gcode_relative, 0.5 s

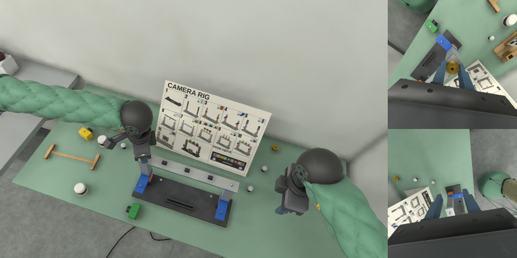R 676 -515 316, 0 0 -100, -100 -1 0, 48. L 713 -85 238, 0 0 -100, 86 51 0, 29. Base. Camera 384 -303 978, 54 11 -83, 30 -95 8

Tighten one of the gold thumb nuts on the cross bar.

T2 G91 G1 X0.1 Y0.0 Z0.1 A0.5 B0.0 C6.2 S39.5
